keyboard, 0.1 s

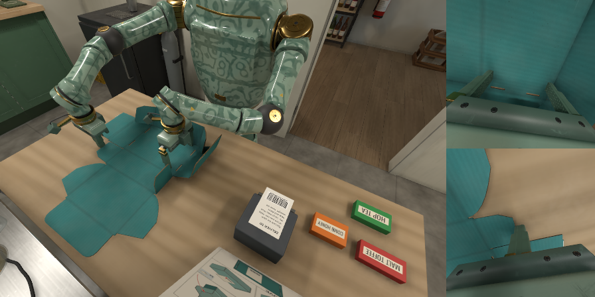R -427 537 497, -5 100 4, -86 -7 51, 0. L -138 535 454, 0 100 0, 51 0 86, 110. Base. Camera 550, 2 74 67, 100 -2 0

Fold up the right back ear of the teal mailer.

R> a1 r4 B 0 0 0.1
